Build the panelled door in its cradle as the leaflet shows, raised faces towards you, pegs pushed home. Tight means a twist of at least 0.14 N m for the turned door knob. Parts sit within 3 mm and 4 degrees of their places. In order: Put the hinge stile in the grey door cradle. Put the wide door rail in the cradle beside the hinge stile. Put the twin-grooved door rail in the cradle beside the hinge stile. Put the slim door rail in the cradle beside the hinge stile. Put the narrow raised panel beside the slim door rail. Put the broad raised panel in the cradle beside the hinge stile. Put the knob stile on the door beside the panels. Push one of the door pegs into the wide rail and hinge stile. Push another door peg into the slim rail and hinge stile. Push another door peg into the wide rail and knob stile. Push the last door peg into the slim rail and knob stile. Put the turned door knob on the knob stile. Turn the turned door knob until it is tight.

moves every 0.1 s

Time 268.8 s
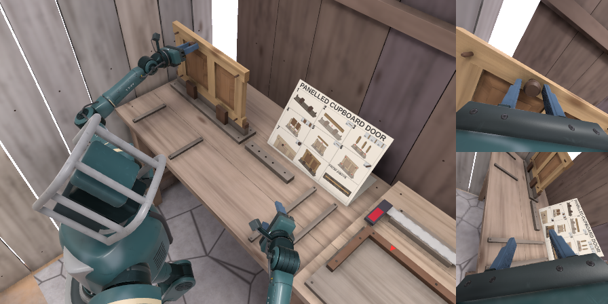C549 R536735393498546589545421542067e516725274 L468710575576500565560459431043e379732485

L500501500458499464500
L500500500458499464500e501503500
L500500500458500463500
L500500500458500463500e502504500
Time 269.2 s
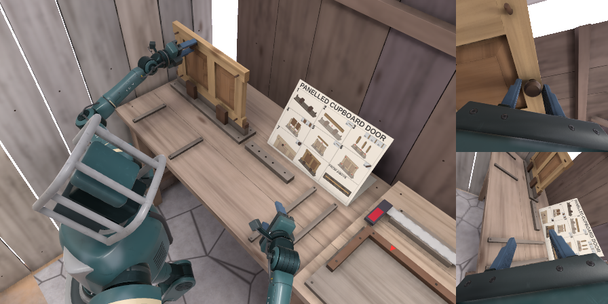C549 R536735393498546589545421542067e516725274 L468710575576500565522405475043e379733485

L500501500458499464500
L500501500458499464500e501503500
L500501500458500464500
L500501500458500463500e502505500
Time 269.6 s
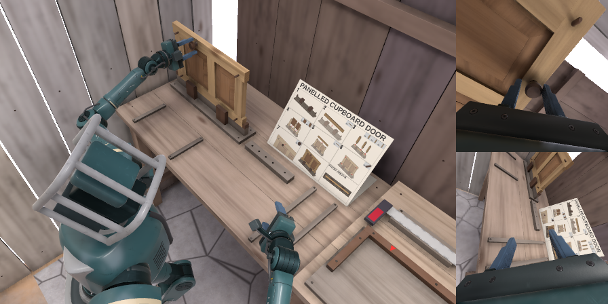C549 R536735393498546589545421542067e516725274 L468711575576501565470411535043e380734485

L500499500458499463500
L500500500458499464500e502504500
L501500500458500464500
L500501500461500466500
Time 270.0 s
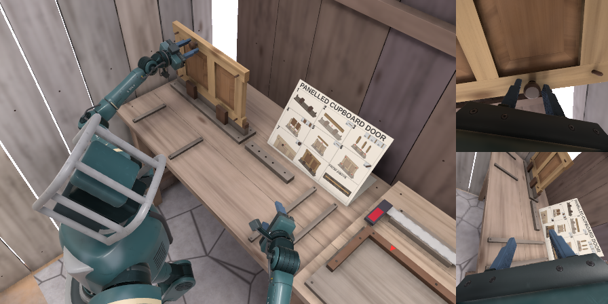C549 R536735393498546589545421542067e516725274 L468710575576500566439463570043e381736485

L500501500475500478500
Le502502501
hold
hold
